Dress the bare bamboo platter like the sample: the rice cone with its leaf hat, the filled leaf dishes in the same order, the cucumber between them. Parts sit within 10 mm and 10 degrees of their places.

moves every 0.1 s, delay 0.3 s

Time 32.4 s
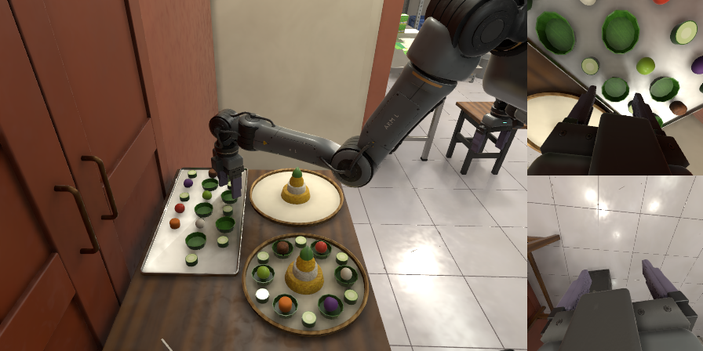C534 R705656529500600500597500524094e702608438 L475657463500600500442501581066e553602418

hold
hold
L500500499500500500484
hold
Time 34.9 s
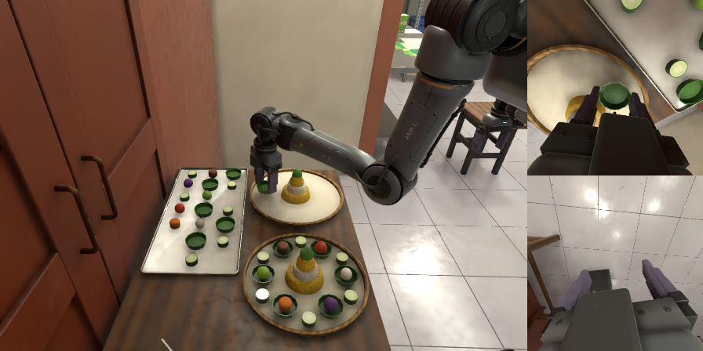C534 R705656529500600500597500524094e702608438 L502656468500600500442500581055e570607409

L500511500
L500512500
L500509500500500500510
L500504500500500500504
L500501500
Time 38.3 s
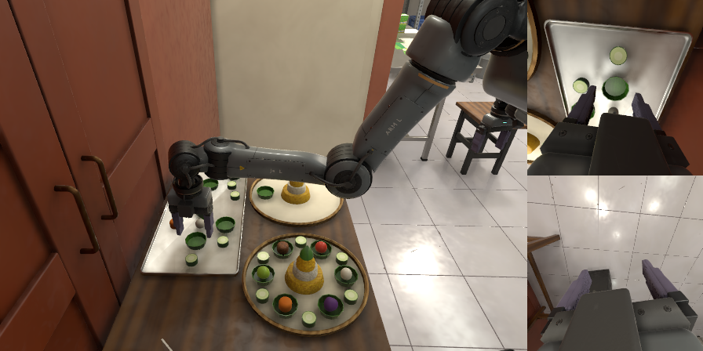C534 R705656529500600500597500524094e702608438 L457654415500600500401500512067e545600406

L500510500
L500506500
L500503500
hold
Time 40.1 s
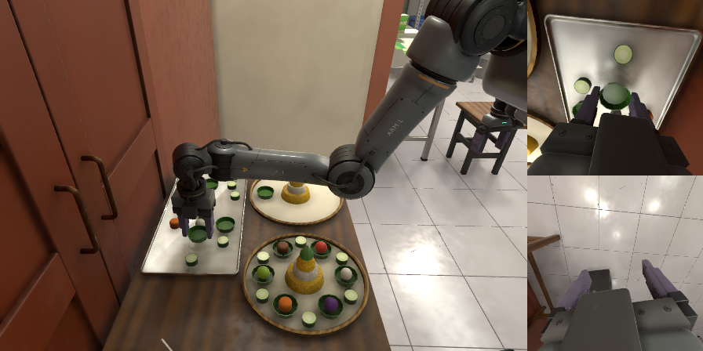C534 R704656529500600500597500524094e702608438 L460655417500600500401500511054e547601406

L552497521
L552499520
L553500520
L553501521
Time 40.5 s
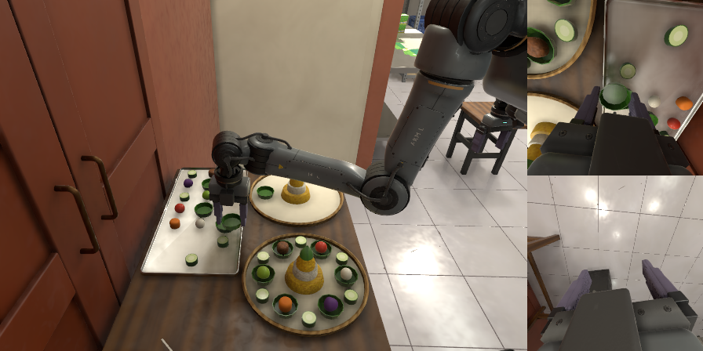C534 R705656529500600500597500524094e702609438 L482652426499600500401499511054e565607400

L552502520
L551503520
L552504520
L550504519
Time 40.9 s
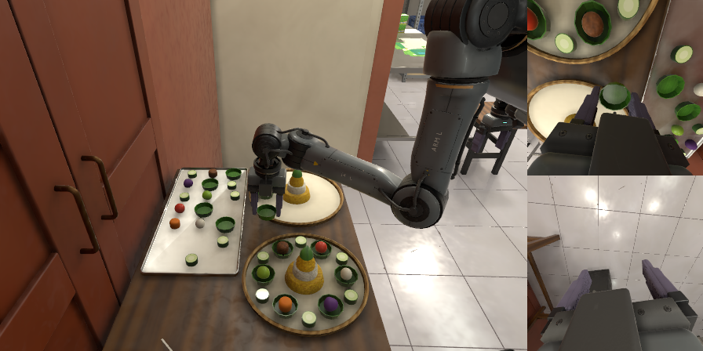C534 R705656529500600500597500524094e702609438 L506652435499600500401500511054e580608392

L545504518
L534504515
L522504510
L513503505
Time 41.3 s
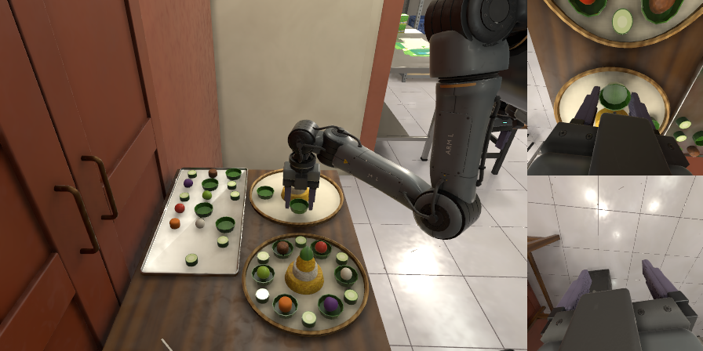C534 R705656529500600500597500524094e702609438 L528654443500600500401500511054e589606381

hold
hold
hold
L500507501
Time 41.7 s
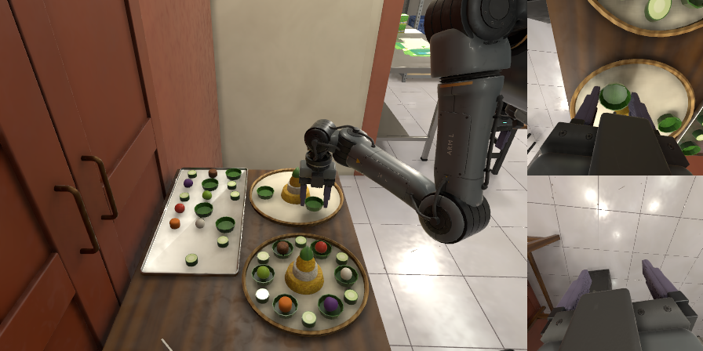C534 R705656529500600500597500524094e702609438 L537655447500600500401500511054e590605376

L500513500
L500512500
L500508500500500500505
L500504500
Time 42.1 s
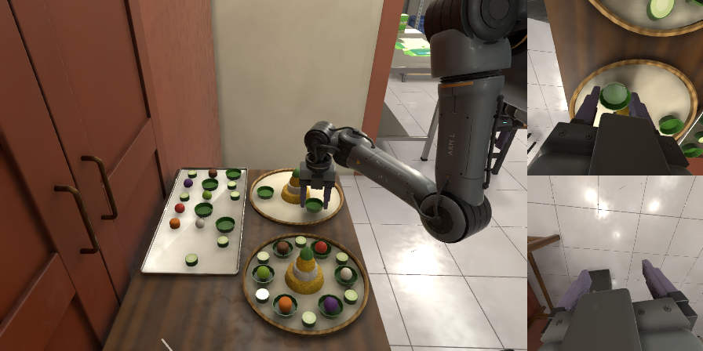C534 R705656529500600500597500524094e702609438 L537658447500600500401500511054e591605377

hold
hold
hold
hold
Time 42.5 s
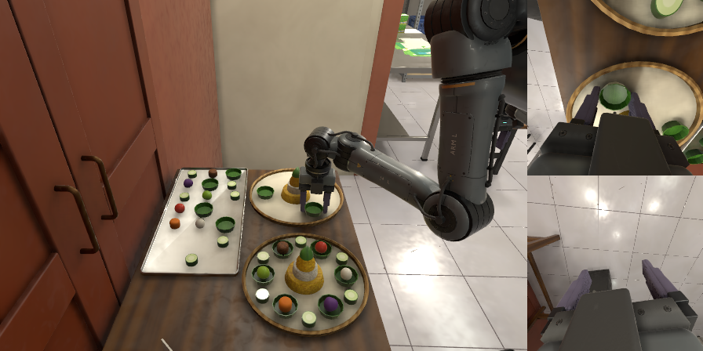C534 R705656529500600500597500524094e702609438 L537661447500600500401500511058e593605379

L499499500
L499493500
L495486499
L481484495
L466486492500501500508
L456490498
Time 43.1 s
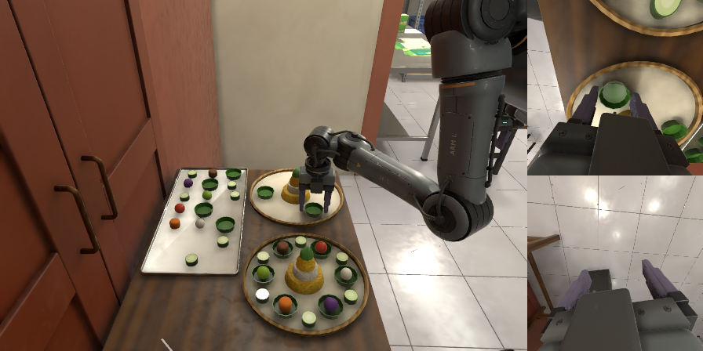C534 R705656529500600500597500524094e702609438 L537659447500600500401500511059e592605378

L452494506
L453495515500501500500
L455495521500502501500
L456496524500502501500
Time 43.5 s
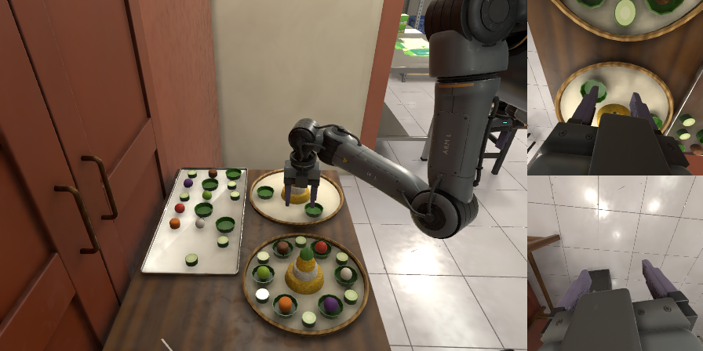C534 R705656529500600500597500524094e702609438 L524654445500600500401500512061e587607384

L456497525500502500500
L456498525500502500500
L456499525500502501500
L456500525500502501500
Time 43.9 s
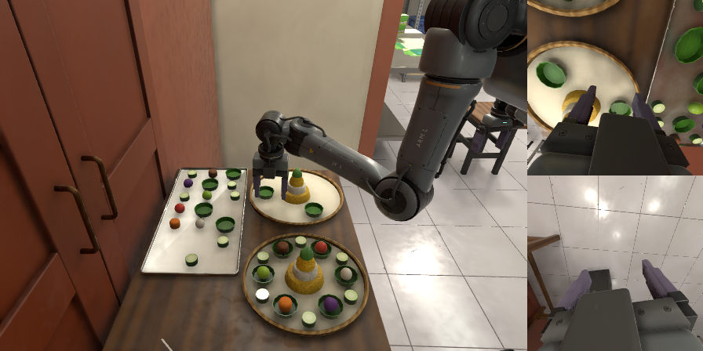C534 R705656529500600500597500524094e702609438 L501652455500600500401500515067e568608403

L456500525500502501500
L456501526500502501500
L457502525500502500500
L462502522
